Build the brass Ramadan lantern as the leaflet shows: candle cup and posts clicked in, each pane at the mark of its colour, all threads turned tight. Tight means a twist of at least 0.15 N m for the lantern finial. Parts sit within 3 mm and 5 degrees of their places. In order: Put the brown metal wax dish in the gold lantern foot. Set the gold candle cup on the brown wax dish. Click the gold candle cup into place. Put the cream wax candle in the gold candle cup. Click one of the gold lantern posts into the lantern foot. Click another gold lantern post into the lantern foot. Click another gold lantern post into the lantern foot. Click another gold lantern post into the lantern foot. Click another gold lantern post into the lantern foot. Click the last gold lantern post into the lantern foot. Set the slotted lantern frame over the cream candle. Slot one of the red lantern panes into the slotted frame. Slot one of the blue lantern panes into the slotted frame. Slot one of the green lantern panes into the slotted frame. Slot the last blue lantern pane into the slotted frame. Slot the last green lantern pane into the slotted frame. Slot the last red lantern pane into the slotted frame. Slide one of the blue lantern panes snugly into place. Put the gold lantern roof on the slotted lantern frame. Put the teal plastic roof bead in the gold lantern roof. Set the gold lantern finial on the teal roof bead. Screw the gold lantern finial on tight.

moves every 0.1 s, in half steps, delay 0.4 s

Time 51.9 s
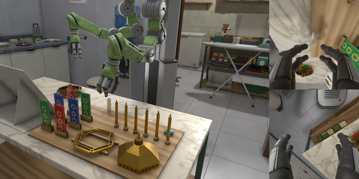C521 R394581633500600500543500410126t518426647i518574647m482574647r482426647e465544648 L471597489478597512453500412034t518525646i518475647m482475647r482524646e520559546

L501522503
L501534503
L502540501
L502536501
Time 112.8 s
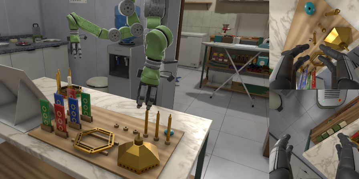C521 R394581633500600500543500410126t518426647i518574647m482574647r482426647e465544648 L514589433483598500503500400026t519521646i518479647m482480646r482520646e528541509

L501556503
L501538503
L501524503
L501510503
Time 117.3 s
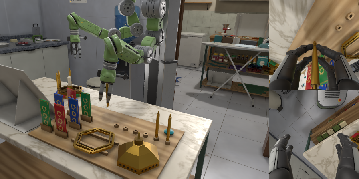C521 R394581633500600500543500410126t518426647i518574647m482574647r482426647e465544648 L466599476483599497512499401004t519511645i518491646m482495645r482505645e515559541

L418494575499496502500t499473484i500539473m500536474r500465474
L417494576499496502500t499470482i500542469m500539470r500462470
L418494575502496501500
L420494575502496501500t500471482
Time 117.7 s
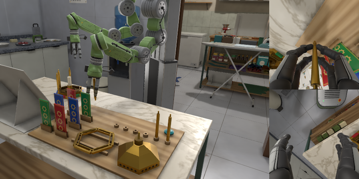C521 R394581633500600500543500410126t518426647i518574647m482574647r482426647e465544648 L449598492483599497516500401005t519512645i518491646m482495645r482505645e510560546

L420496575501496503500m500538470
L420498575501496503500
L420500573
L425506569501496503500
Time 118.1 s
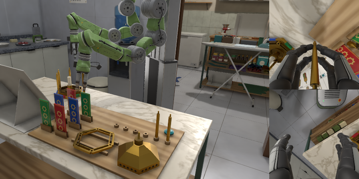C521 R394581633500600500543500410126t518426647i518574647m482574647r482426647e465544648 L431597507484599497519500402004t518511645i518491646m482496645r482505645e502560548

L435514560
L459522537
L482526517
L498522504500498500500
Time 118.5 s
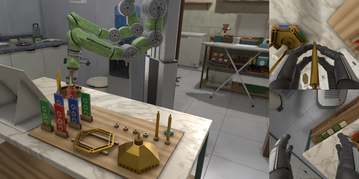C521 R394581633500600500543500410126t518426647i518574647m482574647r482426647e465544648 L414598523484599496521500402004t518511645i518491646m482496645r482505645e492559551

L503514499t500473484i500539472m500536473r500464473
Lt500479489i500532480m500529481r500471481
L503500499t500485493i499524487m500521488r500479488
Lt500487494i499521489m500518490r500482490
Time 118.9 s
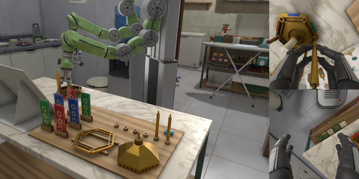C521 R394581633500600500543500410126t518426647i518574647m482574647r482426647e465544649 L406603530483599496523500403004t518511645i518491646m482496645r482505645e489559553

Li499521489
Li499521490
hold
hold
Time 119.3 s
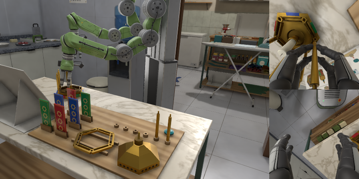C521 R394581633500600500543500410126t518426647i518574647m482574647r482426647e465544649 L406604530484599496523500403005t518512646i518491646m482495645r482505645e489560553

hold
L503498499
L503500497
hold
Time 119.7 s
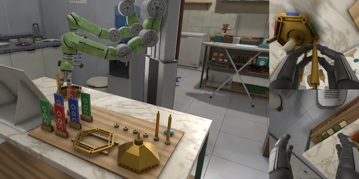C521 R394581633500600500543500410126t518426647i518574647m482574647r482426647e465544649 L406604530483599496523500403006t518512646i518491646m482495645r482505645e489560553

Li499522489
hold
Li499521489
L504498502501500503500i499521489
L508500501500500504500t501486494i499521489
L510504502500500506500i499522489
L506508500i499522489
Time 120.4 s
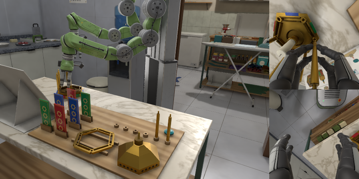C521 R394581633500600500543500410126t518426647i518574647m482574647r482426647e465544649 L406604529483599496523500403006t518512646i518491646m482495645r482505645e489560552

L503512499i499521489
L502516501i499521489
L502518501i499521489
L502518501i499521489
